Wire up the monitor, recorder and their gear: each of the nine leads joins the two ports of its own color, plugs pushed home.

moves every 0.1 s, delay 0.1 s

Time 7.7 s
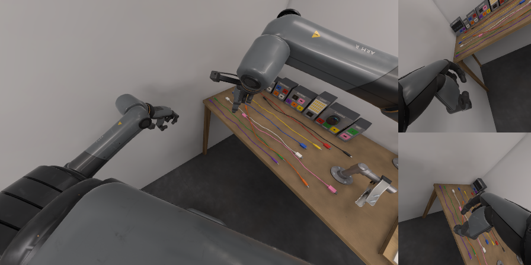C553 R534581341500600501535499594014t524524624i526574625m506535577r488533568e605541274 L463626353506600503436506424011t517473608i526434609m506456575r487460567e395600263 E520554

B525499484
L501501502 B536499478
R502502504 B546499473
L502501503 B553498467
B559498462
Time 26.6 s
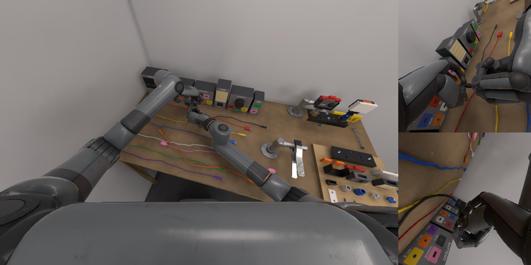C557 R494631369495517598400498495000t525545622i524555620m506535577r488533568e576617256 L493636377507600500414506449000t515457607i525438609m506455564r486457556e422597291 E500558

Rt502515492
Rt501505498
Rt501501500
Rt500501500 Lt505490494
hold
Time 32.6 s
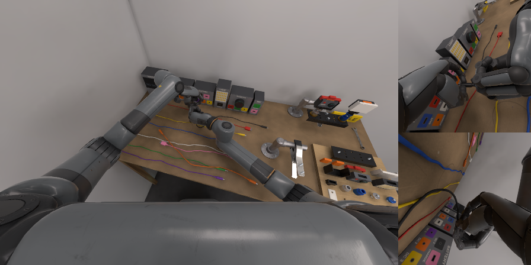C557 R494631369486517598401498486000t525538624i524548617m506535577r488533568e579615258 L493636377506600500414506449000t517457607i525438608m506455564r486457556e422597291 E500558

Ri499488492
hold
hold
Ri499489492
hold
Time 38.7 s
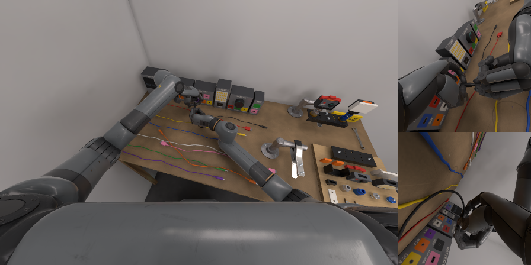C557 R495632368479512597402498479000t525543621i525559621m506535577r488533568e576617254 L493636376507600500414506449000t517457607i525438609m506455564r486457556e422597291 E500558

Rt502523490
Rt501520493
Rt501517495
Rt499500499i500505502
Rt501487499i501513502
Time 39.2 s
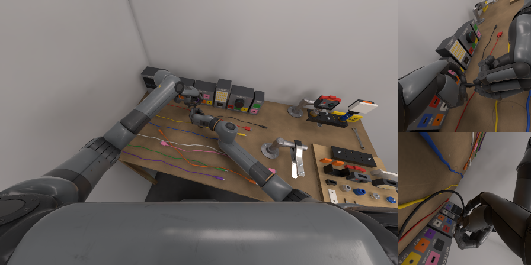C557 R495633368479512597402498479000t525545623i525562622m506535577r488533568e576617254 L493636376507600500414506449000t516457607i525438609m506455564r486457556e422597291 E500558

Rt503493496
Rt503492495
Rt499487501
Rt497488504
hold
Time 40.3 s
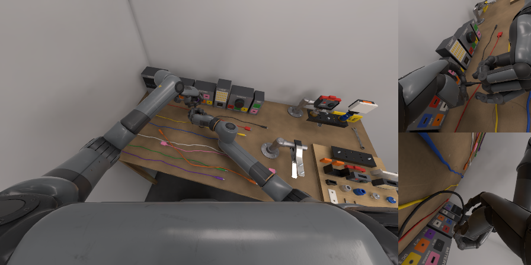C557 R495632368479512597402498479014t525524624i526574624m506535577r488533568e576617254 L493636376507600500414506449000t517457607i525438609m506455564r486457556e422597291 E500558

R503496487
R503496488
R501498493
hold
R500500500
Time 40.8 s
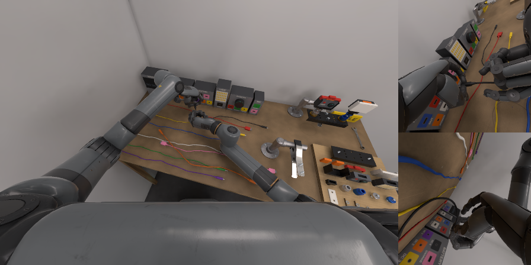C557 R496631363479512597402498479014t525524624i526574624m506535577r488533568e579617250 L493636377506600500414506449000t517457607i525438609m506455564r486457556e422597291 E500558

hold
hold
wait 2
R498500504500502500500
R497501509500504500500
R496502514500504500500
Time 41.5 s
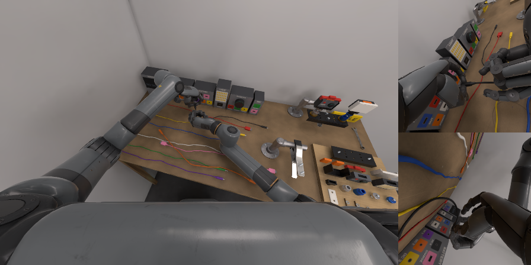C557 R496631363480512597402498480014t525524624i526574624m506535577r488533568e579617250 L493636376506600500414506449000t517457607i525438609m506455564r486457556e422597291 E500558

R496502516500504500500
R497502511
R499501505
hold
hold
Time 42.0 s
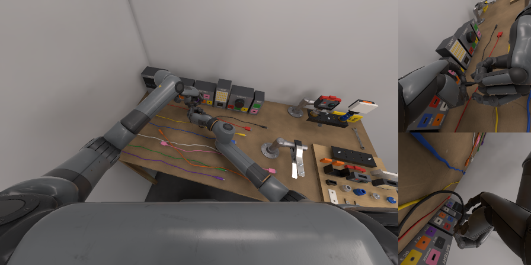C557 R495632369486512598401498486014t525525624i526574624m506535577r488533568e573618253 L493636376507600500414506449000t517457607i525438609m506455564r486457556e422597291 E500558

hold
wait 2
Rt500501500i500498500
Rt500519498i499493501
Rt500520498i498484496
Ri499484496
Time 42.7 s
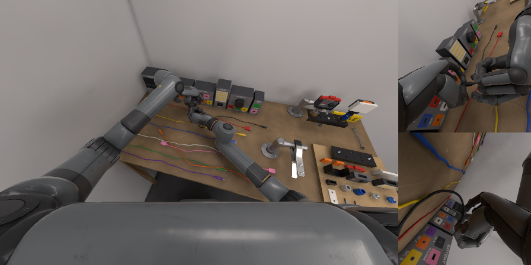C557 R495632370486512598401498486003t525533623i526570625m506535577r488533568e573618253 L493636376506600500414506449000t518457607i525438609m506455564r486457556e422597291 E500558

Rt501512498i499485495
Rt502514496i499486493
Rt502518493i499486493
R499500500t502521490i499486493
hold
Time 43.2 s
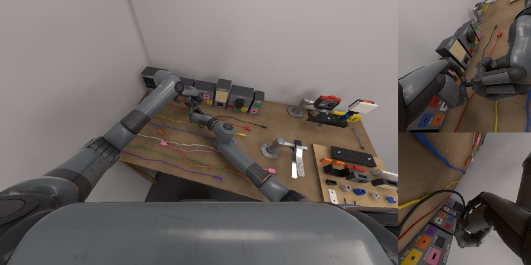C557 R495632370486512598401498486000t525541623i525558621m506535577r488533568e573618253 L493636376506600500414506449000t517457607i525438609m506455564r486457556e422597291 E500558

Rt501522489
Rt501524488
Rt501525486
hold
Rt499488502i500505499
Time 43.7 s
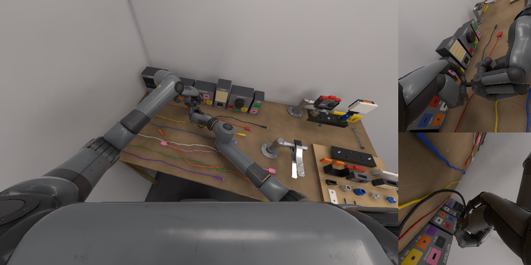C557 R495632370486512598401498486000t525543622i525559621m506535577r488533568e573618253 L493636376506600500414506449000t517457607i525438609m506455564r486457556e422597291 E500558

Rt501478502i501507499
Rt501475504
Rt500476501i501514503
Rt499491500i501510503
Rt499500500i501505503
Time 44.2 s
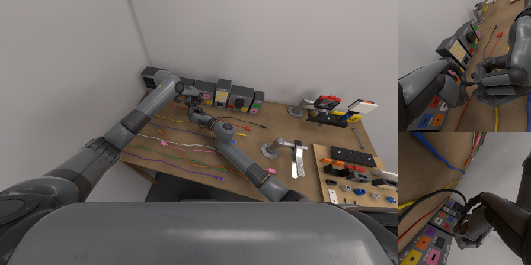C557 R495632370486512598401498486017t526519624i526570621m506535577r488533568e573618253 L493636376507600500414506449000t517457607i525437609m506455564r486457556e422597291 E500558

Rt499506500i500502502
Ri500501502
Rt500503500
Rt500502500
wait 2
Rt500507500i499491500
Rt500521498i499490500
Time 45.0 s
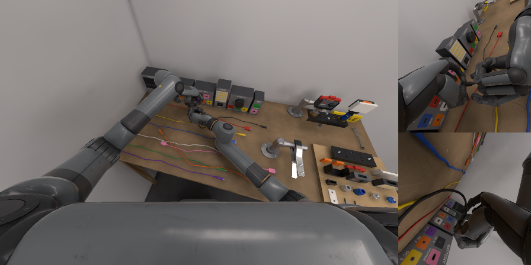C557 R495632370486512598401498486014t525524624i526575625m506535577r488533568e573618253 L493636376507600500414506449000t517457607i525437609m506455564r486457556e422597291 E500558

Ri499484496
Rt501514497i499484495
Rt501511496i499485494
Rt501512495i499486493
Rt501514494i499486493
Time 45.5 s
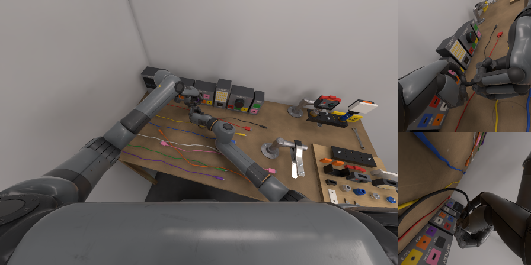C557 R495632370486512598401498486000t526542622i524555621m506535577r488533568e573618253 L493636376507600500414506449000t517457606i525437609m506455564r486457556e422597291 E500558

Rt500508497i499486492
Rt500504499
Rt499503499i499486492
Rt499504499
Rt499505498i499487492 Lt502490494
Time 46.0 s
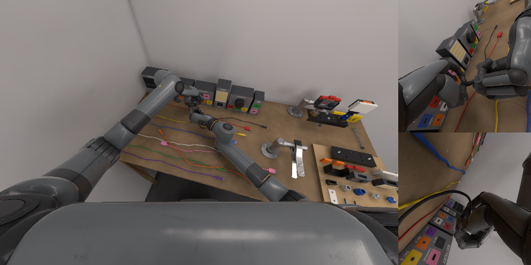C557 R495632370486512598401498486000t526540623i524551619m506535577r488533568e573618253 L493636376507600500414506449000t517457606i525437609m506455564r486457556e422597291 E500558

hold
Rt499491500i501504503
Rt499486501i501515506
hold
Ri501515504
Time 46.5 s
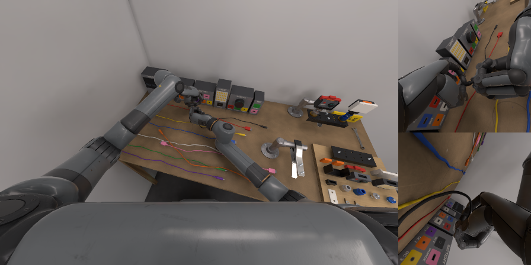C557 R495632370486512598401498486000t525533624i524554621m506535577r488533568e573618253 L493636377506600500414506449000t516456606i525437609m506455564r486457556e422597291 E500558

Ri501513502
Ri501512501
Ri501507500
Ri500502500
hold
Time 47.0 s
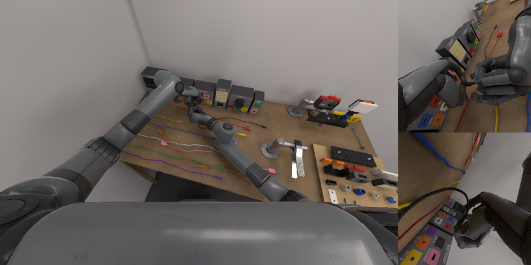C557 R495632370486512598401498486014t525525624i526575625m506535577r488533568e573618253 L493636376506600500414506449000t516456606i525437609m506455564r486457556e422597291 E500558

hold
R501499494
R502497489
R502496487
R501496488
R501498493
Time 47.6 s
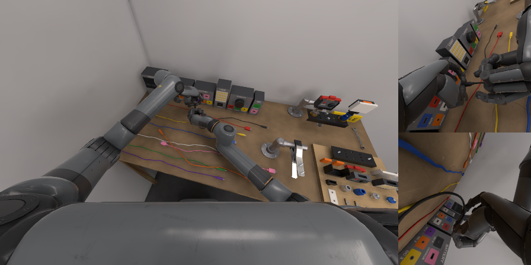C557 R495631366486512598401498486014t525525624i526574625m506535577r488533568e576618251 L493636376507600500414506449000t516456606i525437609m506455564r486457556e422597291 E500558

R500499498
hold
hold
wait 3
R499499505498498500500
R499499510497497499500
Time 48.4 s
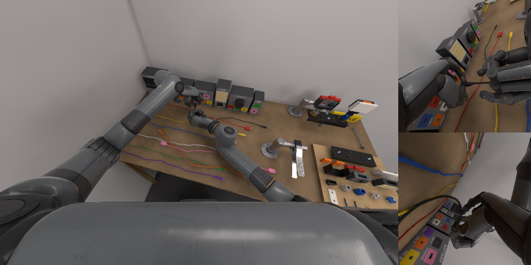C557 R496631364486512598401498486014t525525624i526574625m506535577r488533568e577618249 L493636376506600500414506449000t516456606i525437609m506455564r486457556e422597291 E500558

R500501513498498499500
R499502512 Lt504490494
hold
R499500501
R500500500
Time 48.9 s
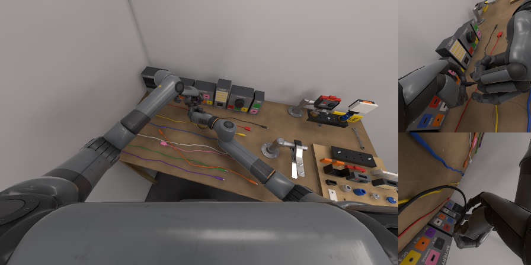C557 R495631369483515597401498483014t525525624i526574625m506535577r488533568e579616257 L493636376506600500414506449000t516456606i525437609m506455564r486457556e422597290 E500558

hold
Rt500509500i500494500
Rt501521497i499491500
Ri499484496
Ri499484495
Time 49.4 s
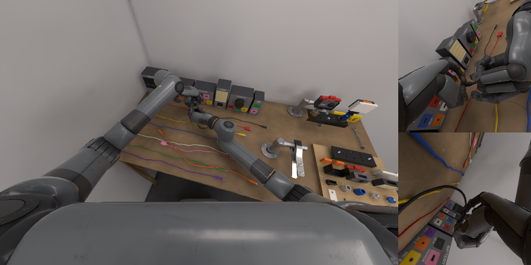C557 R495631369483515597401499483003t525532624i526570625m506535577r488533568e578616257 L493636376506600500414506449000t516456606i525437609m506455564r486457556e422597291 E500558

Rt500510497i499485495
Rt500512496i499485494
Rt500516493i499485493
Rt501519491
Rt501521490
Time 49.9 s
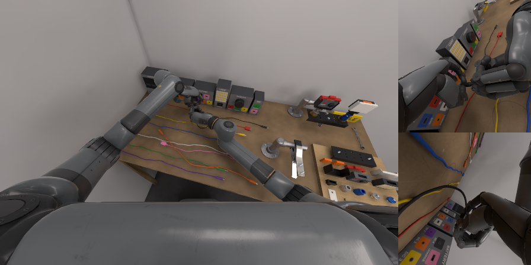C557 R495631369483515597401499483000t525541623i525558622m506535577r488533568e579616257 L493636376507600500414506449000t516456606i525437609m506455564r486457556e422597291 E500558

Rt501524488
Rt501526487
hold
hold
Rt502509496i499485494 Lt505490494i499509495
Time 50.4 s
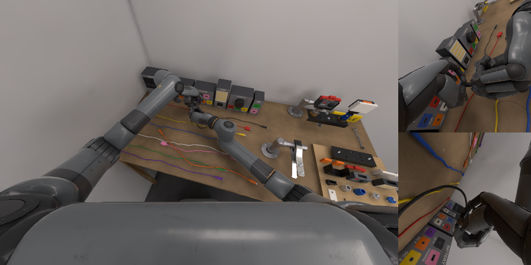C557 R495631370483515597401499483000t525543622i525560622m506535577r488533568e578616257 L493636376507600500414506449000t516456606i525438609m506455564r486457556e422597291 E500558

Rt503512494
Rt504515492
Rt503520490
Rt502524488i499487494
Rt500525487
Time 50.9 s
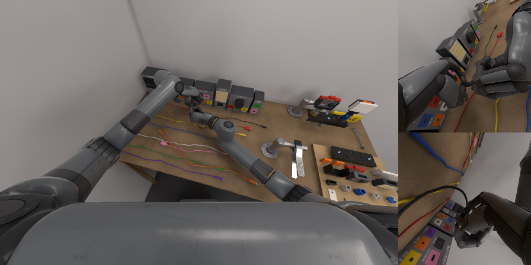C557 R495631369483515597401499483000t528544621i524557622m506535577r488533568e578616257 L493636376507600500414506449000t516456606i525438609m506455564r486457556e422597291 E500558

Rt498511495
Rt497503499
Rt497501500i499487494
Rt497501500
hold
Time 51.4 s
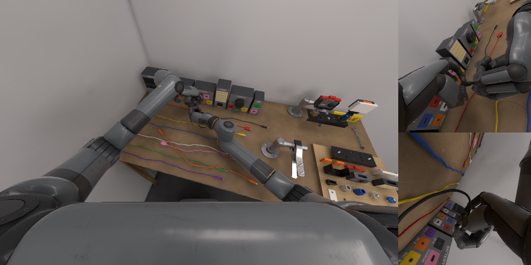C557 R495631369483515597402498483000t529546621i524557621m506535577r488533568e578616257 L493636377507600500414506449000t517456606i525437609m506455564r486457556e422597291 E500558

hold
hold
hold
Lt502495497i499506497
R500499500 L500499499t500499500i500501500
